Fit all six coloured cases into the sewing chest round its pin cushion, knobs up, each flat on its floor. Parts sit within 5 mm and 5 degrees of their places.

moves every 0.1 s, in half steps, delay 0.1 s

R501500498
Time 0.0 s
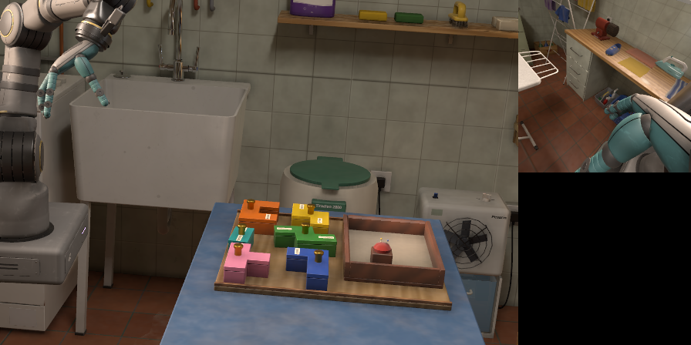C517 R426579611526590464405518475081t513490603i518589604m503590605e385558688

B504500499
B515501495
R504500500 B531501490
B546501486
B557501483
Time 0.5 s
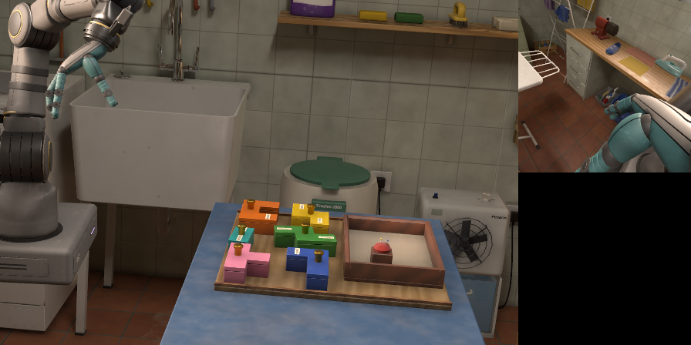C517 R432579610526590464404519477081t513490603i518589604m503590605e390558688

B563502481
B564502480
B560502481
B553502484
B541501488
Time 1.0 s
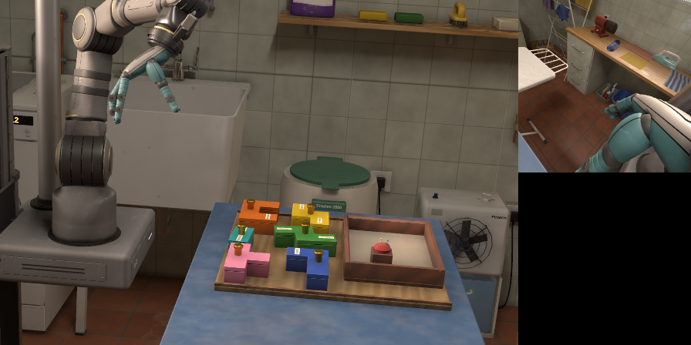C517 R459579607523590462403518483081t513490603i518589604m503590605e421558687

B526501492
hold
hold
hold
hold
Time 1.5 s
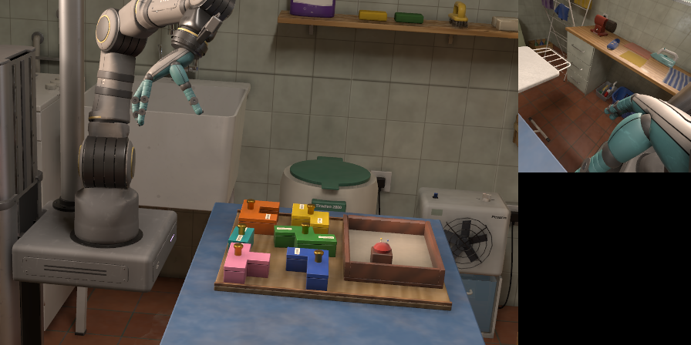C517 R467579606523590462403518485081t513490603i518589604m503590605e433558687

hold
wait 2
R501498498
R501488498e500488500
R501472498e500472500
R503452499e500456500
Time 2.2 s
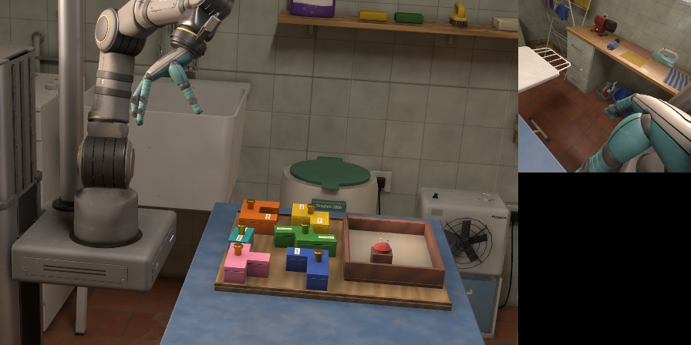C517 R467579606523590462403518485081t513490603i518589604m503590605e433558687

R503438499e502446496
R503436499e500444496
R501438498e499444497
R501444498e500446500
R501446498e500446500
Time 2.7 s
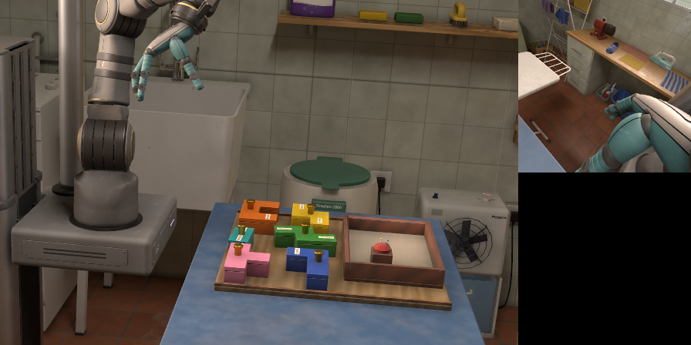C517 R467567606523590462403518485081t513490603i518589604m503590605e433548686

R503450499e499446502
R503458499e498446504
R503472499e500460506
Re500478504
hold
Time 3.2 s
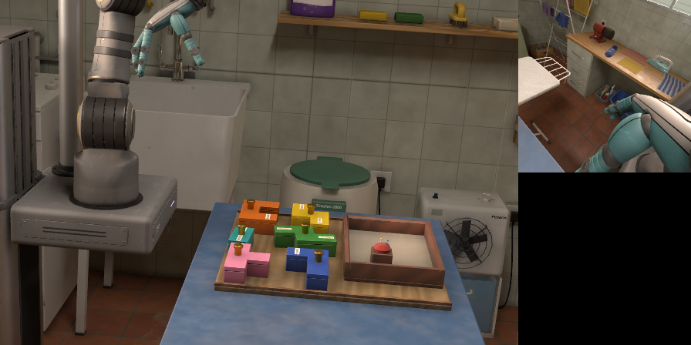C517 R467558606523590462403518485081t513490603i518589604m503590605e433537686

hold
hold
R501500498
R504504495501498498500
R508510490504498495500e492496488
R512516486508496492500e488494478
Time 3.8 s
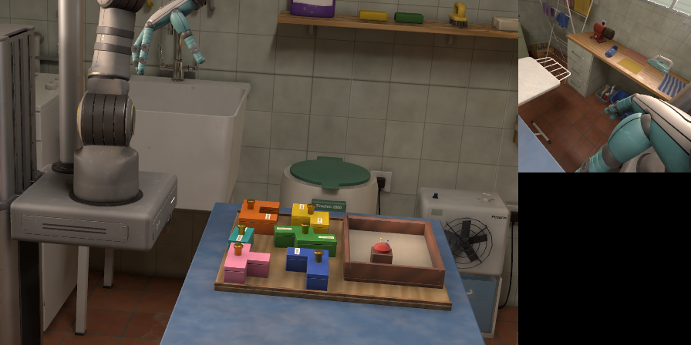C517 R467557606523590462403519485081t513490603i518589604m503590605e433536687

R519524480511494489500e486492466
R526534474514492486500e487492458
R536546470517490485500e488490450
R546558467520490484500e492492440
R556572469521490485500e502492434
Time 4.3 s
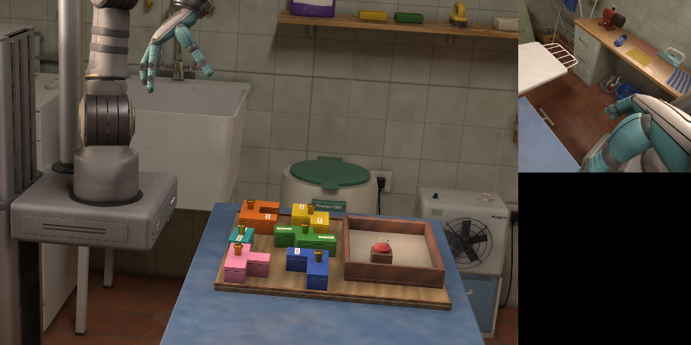C517 R472564602533590472406529482081t513490603i518589604m503590605e431534680

R568586472523490486500e512496429
R576600478525490491500e526500428
R583612487526492496500
R588624498523492501500
R590632507519494506500e571516445
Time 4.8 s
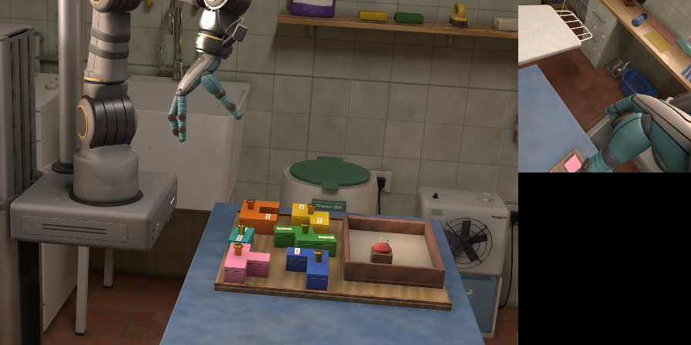C517 R487583597541591490409538482081t513490603i518589604m503590605e434534665

R590638518512494512500e586522460
R587640530506492516500e602528480
R583642539500492522500e609534498
R574628542492490520500e607540519
R563614541483490521500e603544539
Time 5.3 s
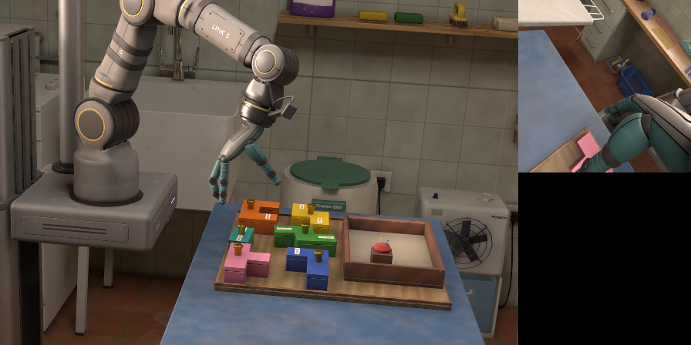C517 R504612602532595499407531480081t513490603i518589604m503590605e451538657

R558598542475488518500e594548561
R554578542469486517500e585550577
R553558539462484512500e573552591
R553536535460482507500e556552599
R555518534458480502500e540552606
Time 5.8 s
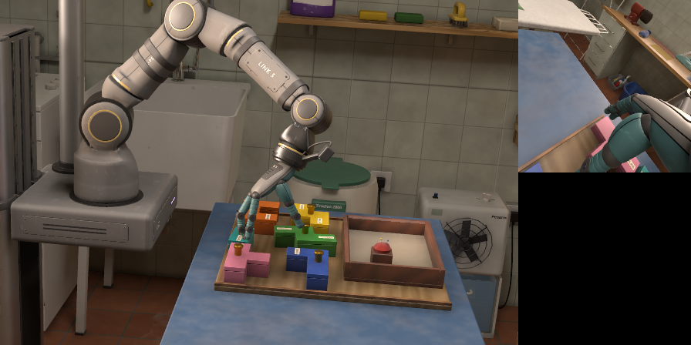C517 R515630610520596482406513468081t513490603i518589604m503590605e471548668

R555500534458480498500e526550604
R556486536457478495500e514548601
R556476538460478492500e502544594
R553470539463478489500e494540586
R547468537470480490500e489534573
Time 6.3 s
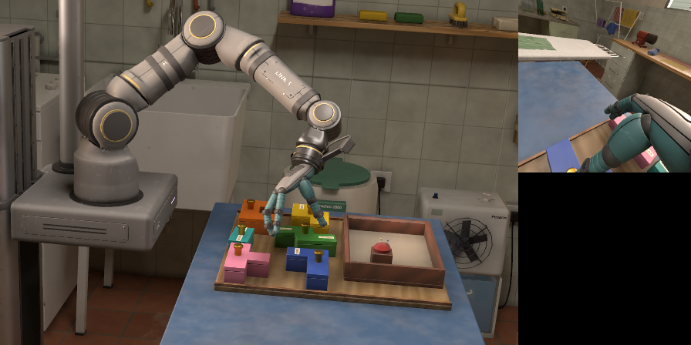C517 R527629616526587458412503452081t513490603i518589604m503590605e477558689

R540468534474484489500e488530560
R533472529480486492500e487524547
R524478521486490492500e491518533
R514486512
hold
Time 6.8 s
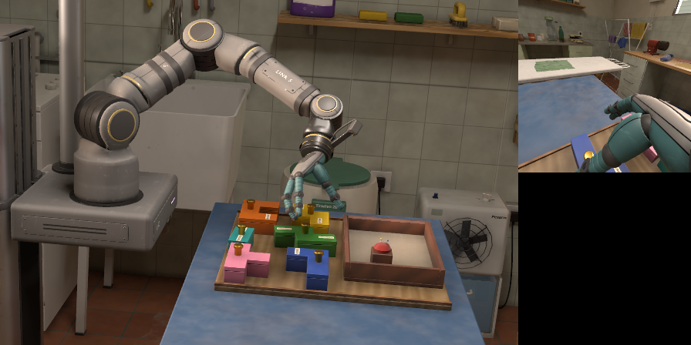C517 R535623622537577448418500442081t513490603i518589604m503590605e474564701

R503498499498500499500
R501500498
hold
hold
R499502497504500502500t500504501i500496501m500496500
R502504496508500506500t500510501i500490501m500490500
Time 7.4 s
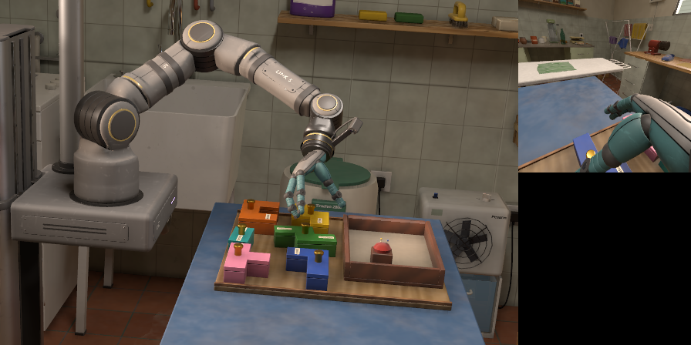C517 R535622623537576447418500442081t513490603i518589604m503590605e474565702

R503510493517500511500t500511501i500488501m500488500
R505516489524500516500t500513500i500488500m500488500
R506524485530500521500t500511500i500489500m500488500
R507526483535500525500t500511500i500489500m500488500
R508528482538498529500t500512500i500489500m500488500
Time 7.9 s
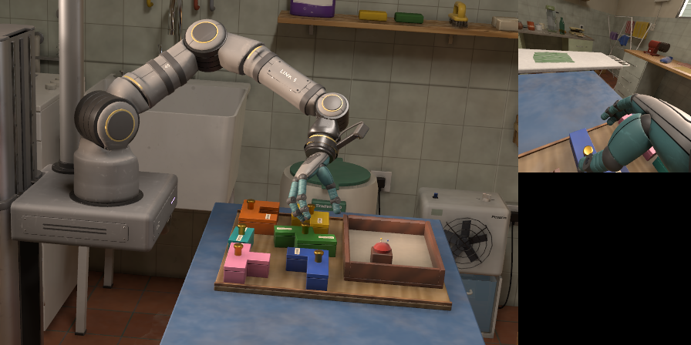C517 R536625622531585457418500442056t513505605i518573606m503574605e477564697

R508530482540498530500t500505500i500499500m500499500
R508532482540500528500t500509499i500496499m500499499
R508532482540500528500t500501500i500497500m500497500
R507530483537500526500t500501500i500497500m500498500
R504526484534500523500t500506499i500494499m500496500
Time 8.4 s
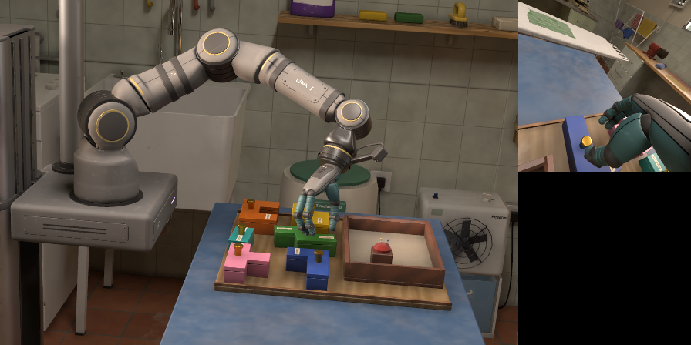C517 R537632619512598482419500442036t513516604i518564605m503566605e485567682

R505520489525500517500t500499500i500499500m499500500
R503512493517500511500t500505499i500496499m500498499
R502506496510500506500t500498500i500502500m500499500
Ri500502500
hold
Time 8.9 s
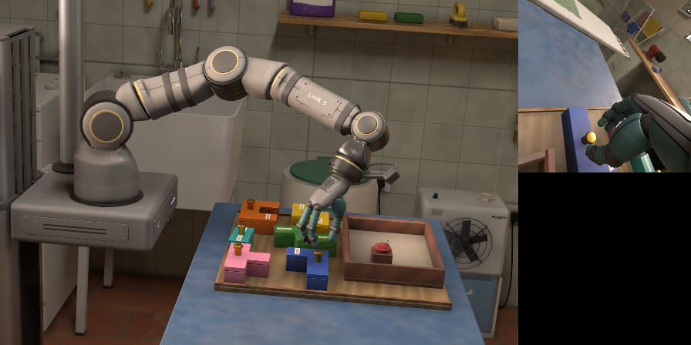C517 R537636618500600500419500442030t513519604i518560605m503563605e489573672

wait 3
R499498497
hold
hold
R501502498
R501506498
R501514498
R501520498
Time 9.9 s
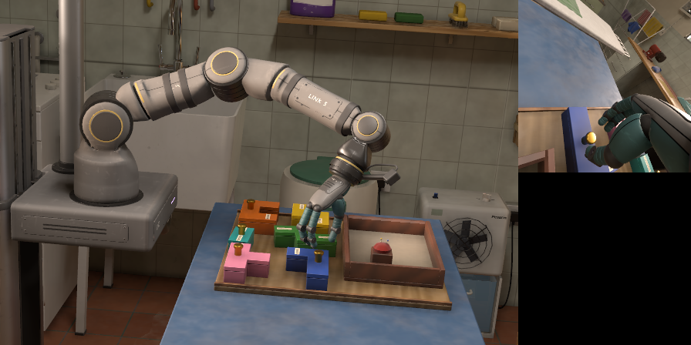C517 R537636617500600501419500442033t513517604i518562605m503562605e490573671

R500528500
R500530500
R500528500
R500522500
hold
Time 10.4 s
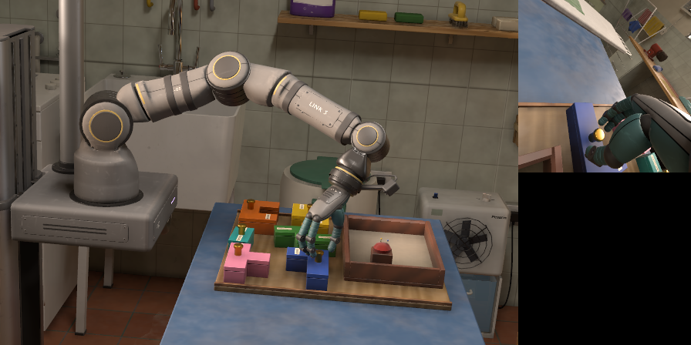C517 R537642617500600501419500442033t513517604i518562605m503562605e490576671

hold
hold
hold
Rt501506501i501496501m500496501
Rt500506501i501492499m500492498
Rt500507501
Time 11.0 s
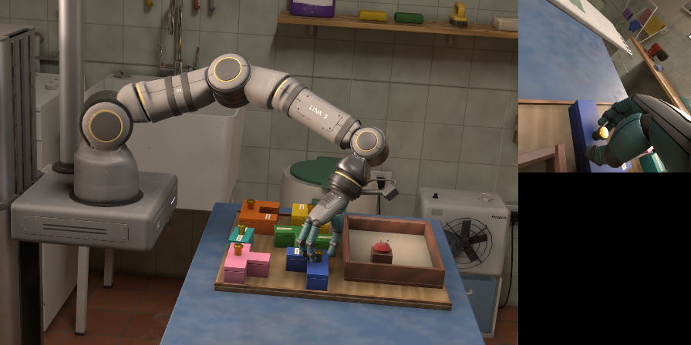C517 R537643617500600501419500442029t513519604i518561606m503561606e491576671

Rt500508500i500492498m500492497
Rt501509499i500492498m500493497
Rt501509499i499492498m500493497
Rt502509498i499493497m500493496
Rt501510498i499493497m501493496
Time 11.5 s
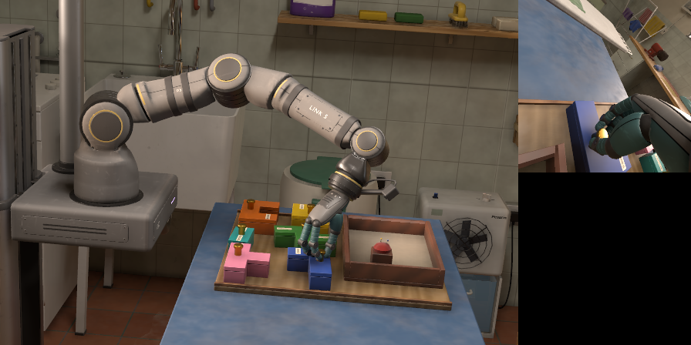C517 R537643617500600501419500442009t514528605i518549603m503550602e491576671

Rt501512497i499493497m501493496
Rt499512497i500493497m501493496
Rt498513496
hold
hold
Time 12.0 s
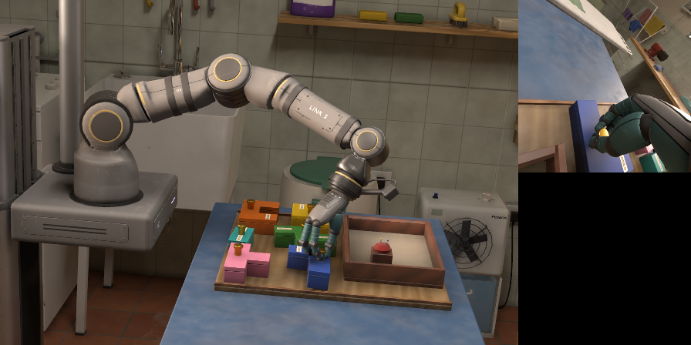C517 R537643617500600501419500442006t514529605i519547602m504549600e491576671

R499490497
R499478497
R499454497
R500436500500498500500
R501422503500492500500
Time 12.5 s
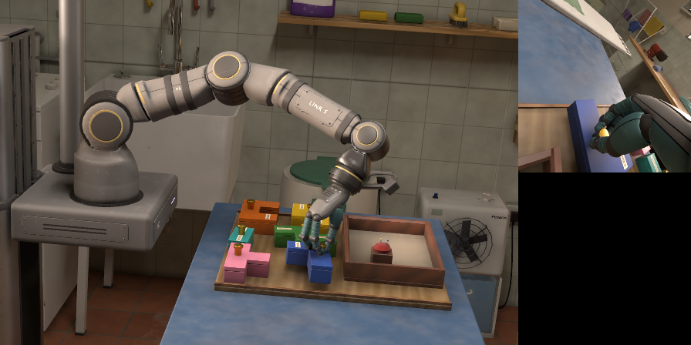C517 R537639617500600500419500442006t513529605i519547602m504549600e490575671

R503420503500484500500
R507434505500464500500
R512452507500444500500
R518474514501422498500
R521486517501406498500
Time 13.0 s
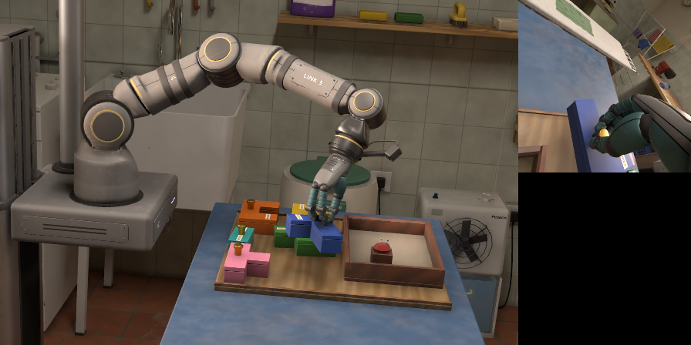C517 R539626618500600501433501426006t513529605i519547602m504549600e486567674

R523496518501398498500
R523498518501394498500
R525500519503394499500
R525498519503394499500
R525498519503394499500
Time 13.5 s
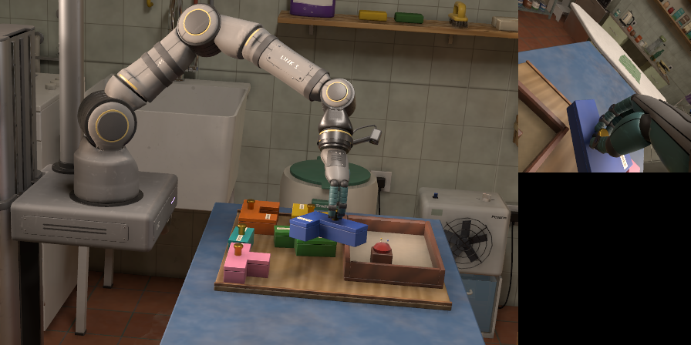C517 R543625622500600502500502400006t513529605i519547602m504549600e475554680

R525498519503392499500
R525500519503392499500
R525500517502392501500
R525500517502394501500
R525498517502394501500
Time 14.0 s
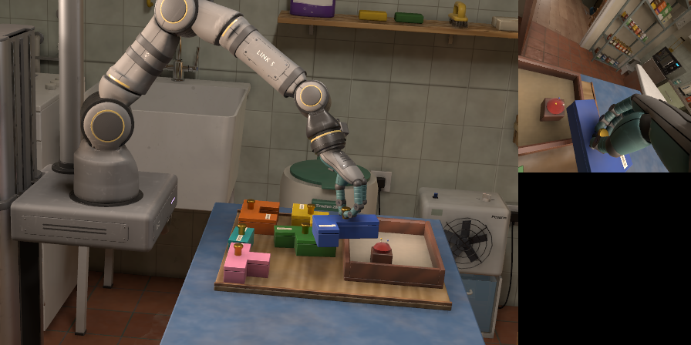C517 R548625626498600503569504428006t513529605i519547602m504549600e465544672

R525496517503394499500
R526494515503394499500
R526494515503394499500
R527496518504394500500
R527498518504396500500
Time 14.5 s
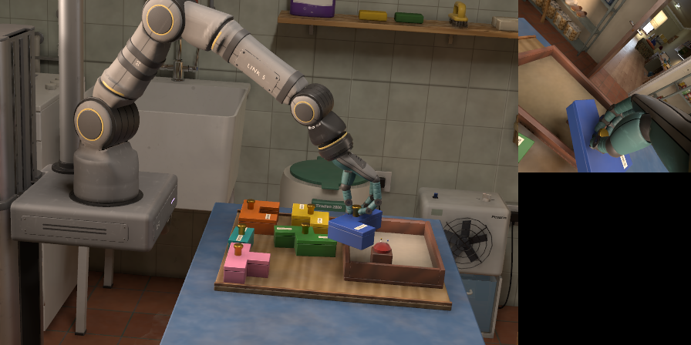C517 R553625630495600500600505495006t513529605i519547602m504549600e462544653

R524504516504404500500
R519518512503422499500
R511532509502442501500
R507536505502466501500
R503532503502482501500
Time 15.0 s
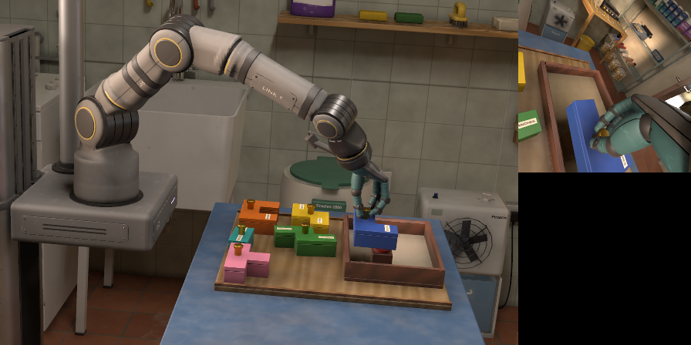C517 R557628633495600498586505551006t513529605i519547602m504549600e467554639

R502520501
hold
hold
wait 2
R499500502498502499500
R497500501494506500500
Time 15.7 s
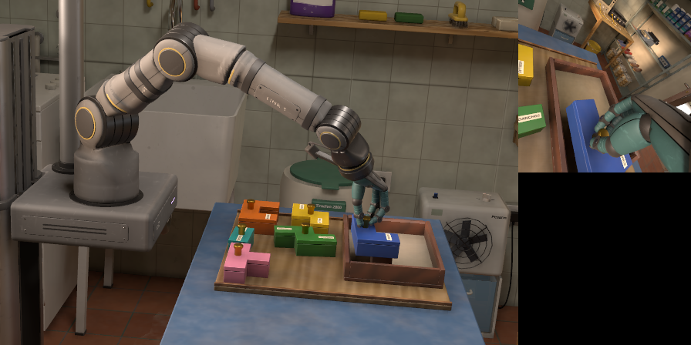C517 R558632633495600499583505555006t513529605i519547602m504549600e469558637

R495502502492510499500
R495502502492510499500
R496506500494508498500
R498510499
R498512499498502499500
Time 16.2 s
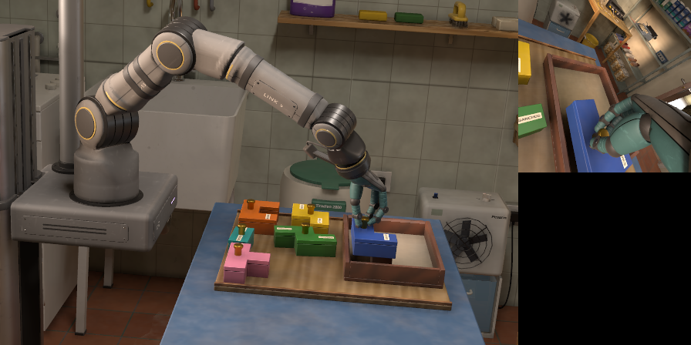C517 R557632633495600495586507551006t513529605i519547602m504549600e468555639

R498514499
R500514500
R500514500
R500514500
R500514500
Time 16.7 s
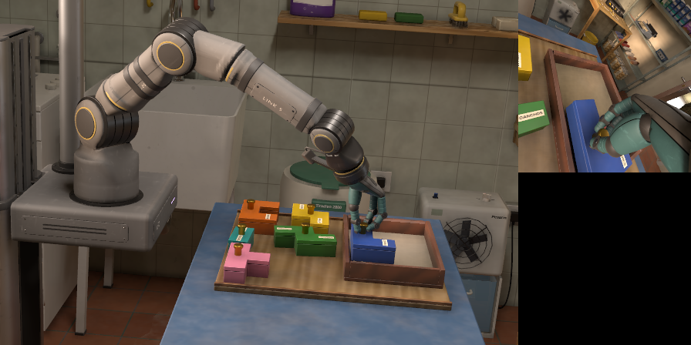C517 R557635633496600494586507550006t513529605i519547602m504549600e468556639

R500514500
R500514500
R500514500
R500514500
R501514498
